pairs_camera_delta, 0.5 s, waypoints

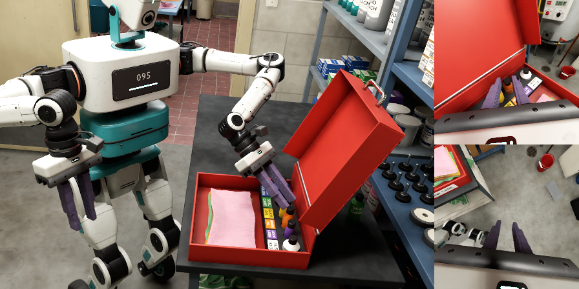R -295 164 860, 6 91 42, -57 37 -73, 32. L 192 155 1075, 59 81 -7, -59 37 -72, 31. Base. Camera 780, 9 -86 -51

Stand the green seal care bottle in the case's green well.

R: position x=+0 y=+0 z=+0 | L: position x=-32 y=-42 z=+19 rotation rx=-0.1 ry=+9.1 rz=+6.1 | base forward=+0 left=+0 turn_left=+0.0
